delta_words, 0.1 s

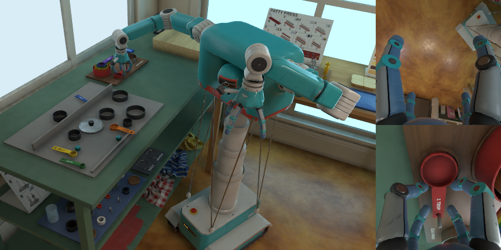R -299 953 1817, 0 99 16, -37 -15 92, 47, tips 0 -30 123, 34 0 123, 0 30 123, -29 0 123. L 219 620 893, 0 100 -1, -63 0 77, 126, tips 0 73 123, 73 0 123, 0 -73 123, -73 0 123. Base. Camera 987, 4 58 81, 100 -7 0

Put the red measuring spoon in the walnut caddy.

R up 15 near 2 open 1t500500500i501500500m500500500r500500500 L right 0
